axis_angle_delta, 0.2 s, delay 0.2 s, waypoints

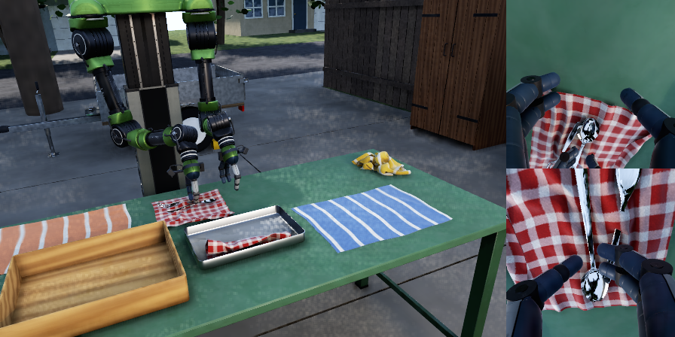R 534 19 39, 0 0 -100, -100 5 0, 16, tips 0 -17 145, 12 15 147, -12 16 147. L 515 170 60, 0 0 -100, 99 14 0, 65, tips 0 42 146, 12 -41 147, -12 -40 147. Base. Camera 1791 -231 673, -86 33 -39, 38 92 -5

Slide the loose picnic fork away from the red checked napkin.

right position: -1.0 -2.6 1.2; rotation: 0.76 -0.65 0.00 0.5; gripper: 2.7; thumb: 0.0 -0.7 0.0; index: 0.0 0.8 0.0; middle: 0.0 0.6 0.0
left position: 0.0 -1.0 -0.4; rotation: 0.21 -0.01 -0.98 1.0; gripper: 6.5; thumb: 0.0 -0.1 0.0; index: 0.0 0.1 0.0; middle: 0.0 0.1 0.0
base: 0.0 0.0 0.0
